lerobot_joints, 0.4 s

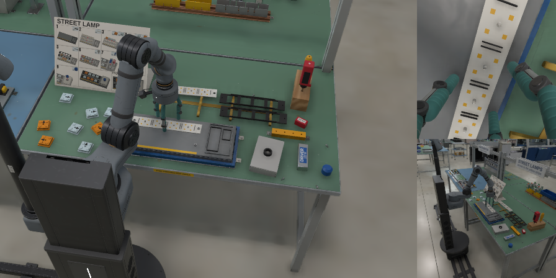R joints 18 2 18 127 -10 40 0, 480 -148 59, 1 -1 -100, 50 87 0, 84. Torso joints 687. Base. Camera -782 -449 1453, 65 6 -76, 14 -99 3
{"j1.pos": 18.0, "j2.pos": 2.0, "j3.pos": 18.3, "j4.pos": 127.0, "j5.pos": -10.5, "j6.pos": 39.6, "j7.pos": 0.0, "grip.pos": 65, "t1.pos": 687.0, "forward.pos": 0.0, "left.pos": 0.0, "turn_left.pos": 0.0}

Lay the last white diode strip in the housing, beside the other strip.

{"j1.pos": 16.5, "j2.pos": 3.0, "j3.pos": 19.3, "j4.pos": 114.9, "j5.pos": -14.2, "j6.pos": 52.5, "j7.pos": 5.9, "grip.pos": 65, "t1.pos": 686.9, "forward.pos": 0.0, "left.pos": 0.0, "turn_left.pos": 0.0}
